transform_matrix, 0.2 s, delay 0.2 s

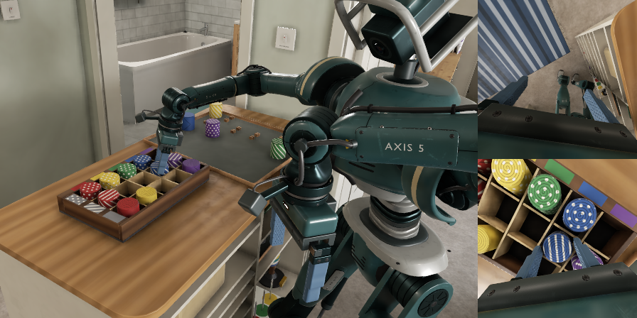R 476 -421 68, 25 -1 -97, -5 -100 0, 62. L 370 259 252, 0 0 -100, 0 -100 0, 110. Base. Camera 609 661 659, -30 -84 -46, -95 31 6
right matrix: 0.968 -0.050 0.245 0.476 -0.048 -0.999 -0.013 -0.421 0.246 0.001 -0.969 0.068; gripper: 0.062
left matrix: 1.000 0.001 0.000 0.370 0.001 -1.000 0.000 0.259 0.000 0.000 -1.000 0.252; gripper: 0.110
base: 0.000 0.000 0.000

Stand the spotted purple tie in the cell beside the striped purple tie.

right matrix: 0.968 -0.049 0.245 0.476 -0.047 -0.999 -0.012 -0.421 0.245 0.000 -0.969 0.084
left matrix: 1.000 0.001 0.001 0.370 0.001 -1.000 0.000 0.259 0.001 0.000 -1.000 0.252
